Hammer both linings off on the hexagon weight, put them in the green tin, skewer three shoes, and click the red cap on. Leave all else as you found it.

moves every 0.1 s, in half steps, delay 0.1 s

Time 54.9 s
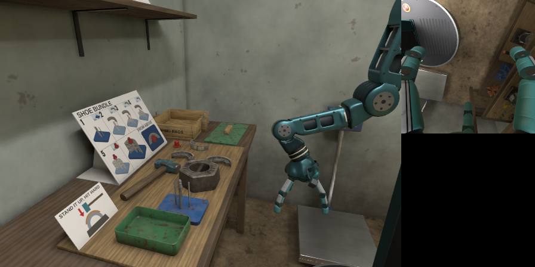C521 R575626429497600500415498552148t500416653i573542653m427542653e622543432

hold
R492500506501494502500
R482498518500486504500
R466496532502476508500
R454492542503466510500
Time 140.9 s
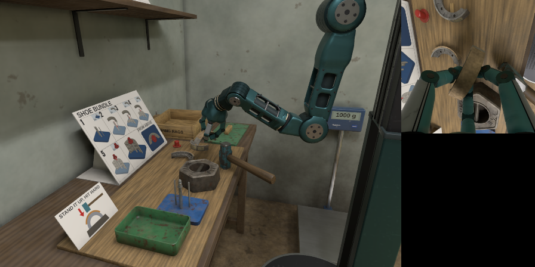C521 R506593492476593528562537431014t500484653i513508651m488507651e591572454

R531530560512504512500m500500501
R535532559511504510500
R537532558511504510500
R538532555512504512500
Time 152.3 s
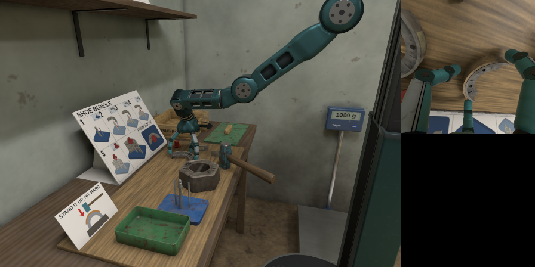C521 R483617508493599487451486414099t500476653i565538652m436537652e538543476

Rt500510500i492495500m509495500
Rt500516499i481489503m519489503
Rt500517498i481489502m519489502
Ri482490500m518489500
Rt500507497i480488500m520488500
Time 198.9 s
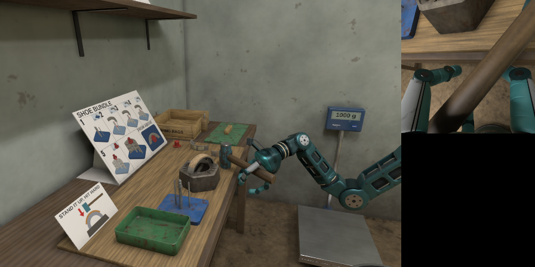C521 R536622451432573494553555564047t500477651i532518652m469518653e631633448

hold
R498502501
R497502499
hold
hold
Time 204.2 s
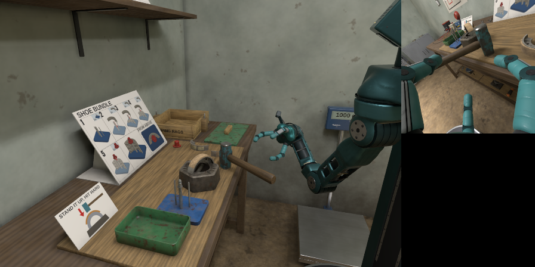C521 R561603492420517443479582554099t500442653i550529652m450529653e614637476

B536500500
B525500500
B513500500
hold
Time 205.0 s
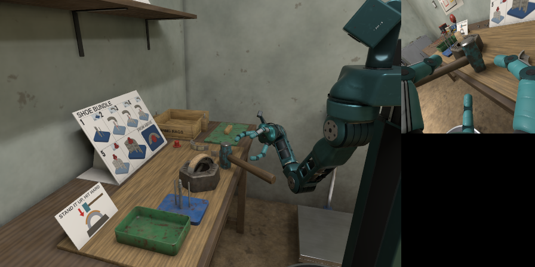C521 R545603492420517443479582554099t500442653i550529652m450529653e597637477

R481504489t500506500i494497500m505497500
R467506478t500511500i491495500m510494500
R455508471500498500500t500508499i489494499m510494499
R449508467t500500499i499499500m501500500
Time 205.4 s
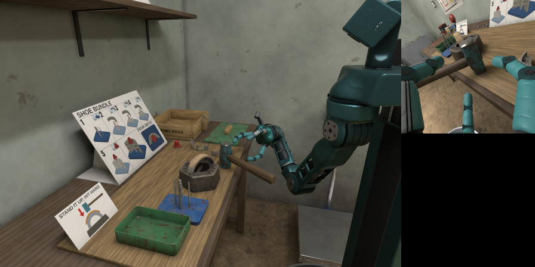C521 R541603490420517443479582554088t500448653i545526652m454526653e596638475

R451508468t500502500i498499500m502499500
R458510472t500511499i488493498m513492498
R464508475499500498500t500502500i499499500m502499500
R468506475t500499501i502501501
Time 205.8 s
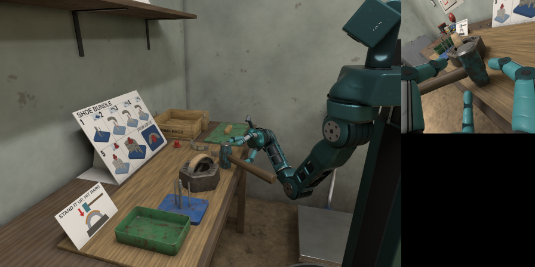C521 R531605484420517442478582554073t500455652i538522652m462522652e592640471

R474506479500500500500t500496501
R479506484
R487502491
hold
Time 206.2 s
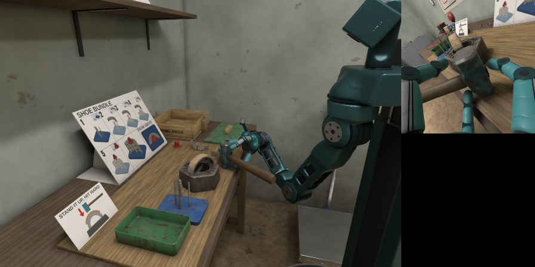C521 R525607479421517442479582553075t500454653i540523653m460523652e590641468

R500500500
hold
Rt500503500i497499500m502499500
R500502500t500509500i493496500m507496500
R499504503t500512500i489494500m510494500
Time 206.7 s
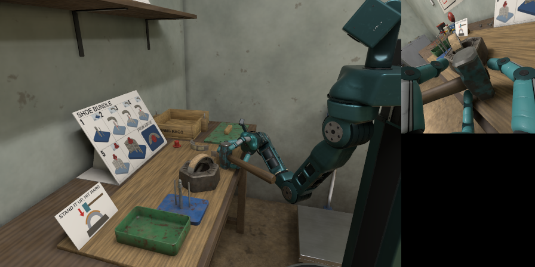C521 R524607479421517442479582554073t500455653i539522653m461523652e590641468

R499504503t500513500i489494500m510494500
R499502503t500513500i489494500m510494500
R500502500t500513500i501500500m510494500
R500502500t500504500i502501499m511493500
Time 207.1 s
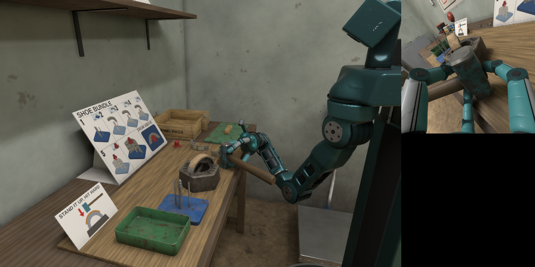C521 R524608479421517442479582553049t500471653i531518654m470517653e590641468

Rt500497499m512493499
Rt500508497i486492496m509495496
Rt500522491i471483488m524486486
R498498501t500532483i459476476m536479473
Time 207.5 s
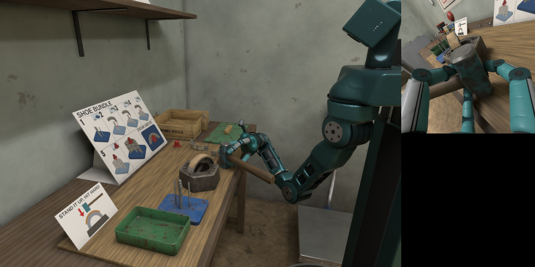C521 R524608479421518442479582553043t500476652i532518653m475515654e590641468

Rt500529483i456474472m539477471
R500498500i455474471
Rt500526485m537479473
Ri456475473m537479473
Ri456475473m537480473
Ri456476473m537480473
Ri456476472m538480473
R500496500i455476472m538480473
Ri455476472m538481473
Ri455476472m538481473
Rt500521489i461480479m533484480
Rt500517492i465482483m528487485
R502486499i463482481m529488484
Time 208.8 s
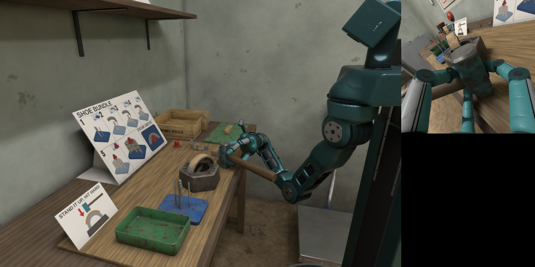C521 R524608479421518442479582554039t500481650i532518653m477513652e590641468

R502466499i463482481m529488484
R495446504500502496500t500521489i459480478m533486481
R486436511499506485500t500524487i456478474m536484477
R475440517499508474500t500526484i453476470m539482473
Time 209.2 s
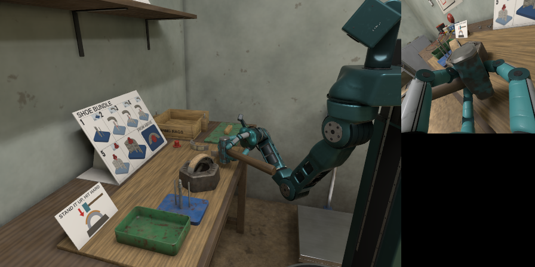C521 R523601480421520443482582554039t500481651i532518653m477513652e588640470

R468452517499510470500t500526485i453477470m539483474
R465460519500510467500i454477472m539483474
R463462520499510465500i454478472m539483474
R462462518499512465500i454478471m539483473
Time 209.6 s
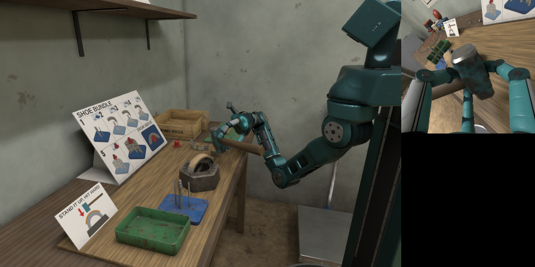C521 R516592484424539448506584554038t500481650i532518653m477513652e582632479

R461466516501514464500t500525485i454478471m539483473
R460470513501514466500i454478471m539483473
R458476509501514466500i454478472m539484474
R456482506501514466500t500525486i454478471m539484474
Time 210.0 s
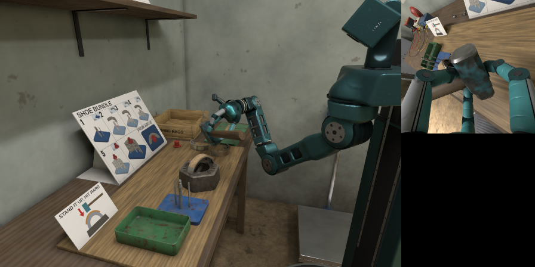C521 R507587488432558454532579552038t500481650i532518653m477513652e573621487

R454486502501514466500i454478471m539484474
R453492500504516467500i454478471m540484474
R453498498506516466500i454478471m540484474
R451502495506516466500t500524486i454478471m540484474
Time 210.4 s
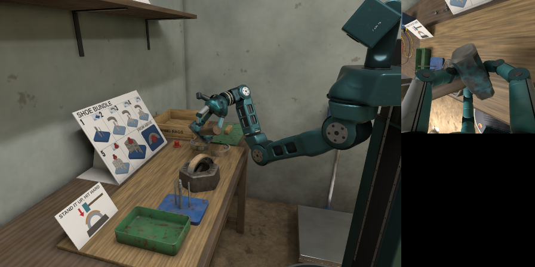C521 R497586488445574462557567548038t500481650i532518653m477513652e563611489

R450504493507516468500i454478471m540484474
R452506492507516468500i454478471m540485474
R452506492507516468500i453478471m540485474
R454508491507516468500i453478471m540485474
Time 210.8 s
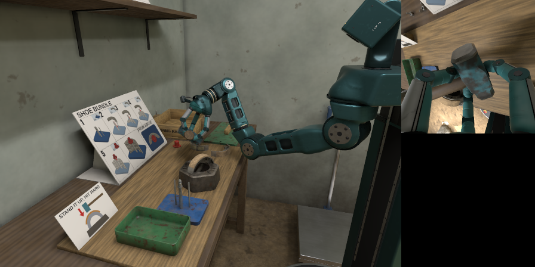C521 R486589487462588470577548543038t500481650i532518653m477513652e551602486

R453508489507516468500i453478471m540485474
R455510489509516467500t500524487i453478470m540485474
R454512487509516467500i453478470m540485474
R456514486509516469500i453479470m540485474
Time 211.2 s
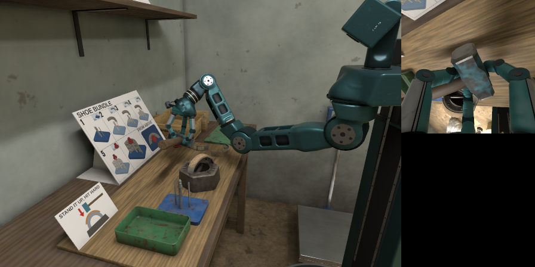C521 R476593486482596478591525535038t500481651i532518653m477513652e540592479

R456514483509518469500i453479470m540485474
R459516480510518471500i453479470m540486474
R464520475510518471500t500524487i453479470m540486474
R470526470514520473500i453479470m540486474
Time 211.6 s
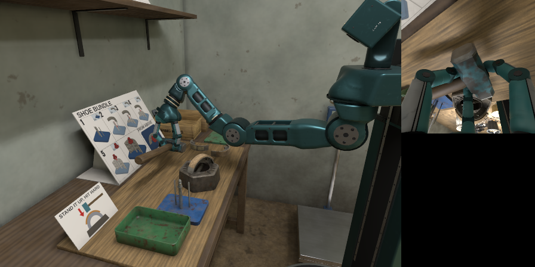C521 R467599482503599485597501523038t500481651i532518653m477513652e531581471

R476534463517522474500t500523487i453479470m540486474
R484542466513518481500i453479470m540486474
R493546477508510489500i453479470m540486475
R500534491505504496500i453479470m540487475
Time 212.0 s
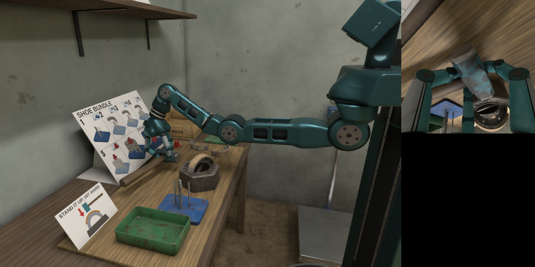C521 R462608475519598492598482509039t500480651i532518653m477513652e526575461

R502512499i453479470m540487475
Ri453479470m540487475
Ri453479470m540487475
R502492499i453479470m540487475
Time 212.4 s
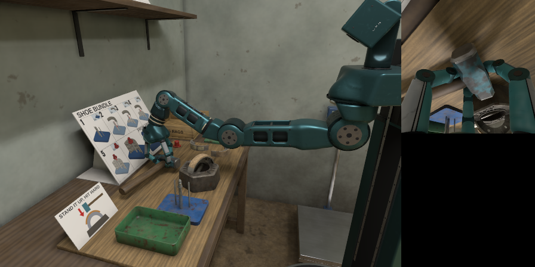C521 R462612475520598493598481507039t500480651i532518653m477513652e526578459

Ri453479469m540487475
Ri453479469m540487475
Ri453479469m540488475
Rt501522488i453479470m540488476
R504490498i453479470m540488476
Ri453479469m540488475
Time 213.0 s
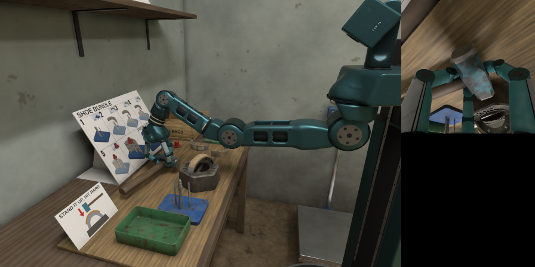C521 R462612475519598493598481508039t500480651i532518652m477513652e526578459

R504492498i453480469m540488475
Ri452480469m540488475
Rt501522488i452480469m540488476
R502494499t501522488i452480469m540489476
R502506499500500504500t501522488i452480469m540489476
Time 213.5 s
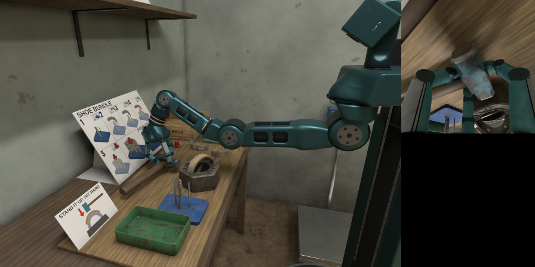C521 R462612475520598493598481508039t500480651i532518652m477513652e526578459

R502518499500498509500i452480469m540489476
R502522499500498509500i452480469m540489476
R500514500i452480469m541489476
Rt501521489i452480469m541489476
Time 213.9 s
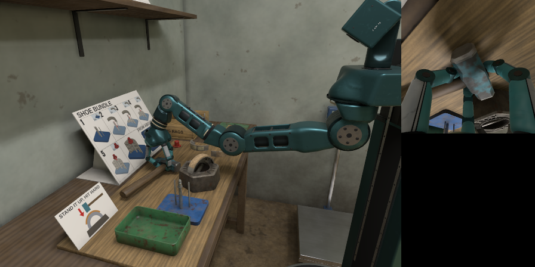C521 R462616475515599494599486508039t500480651i532518652m477513652e527585459

Rt501521489i452480469m540489476
R502494499t501521489i452480469m540490477
Rt501521489i452480469m540490477
R502500499t501516492i461484479m532488483
Rt500506498i485494496m512497496
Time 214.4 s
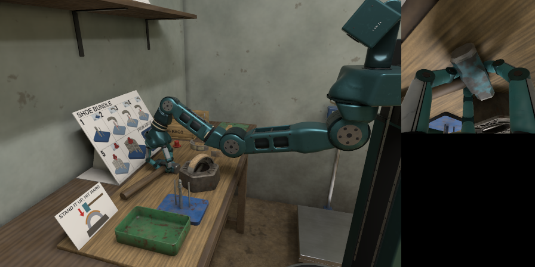C521 R462617475514599494599486509039t500480651i532518652m477513652e527586459

Rt500499500i500500501m499500500
Rt500499500i501500500
Rt500498500i501500500m499501500
Rt500498500i501500500m498501500
Rt500493500i503502500m495503500
Rt500482500i509505499m488507500
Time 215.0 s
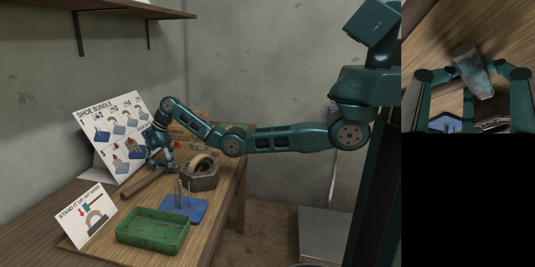C521 R462617474514599494599486508045t500477652i535520653m475514652e527586459

Rt500480500i511506499m484509499
Rt500486500i507504499m489506499
Rt500495501i501501500m496502500
Rt500498501i498499500
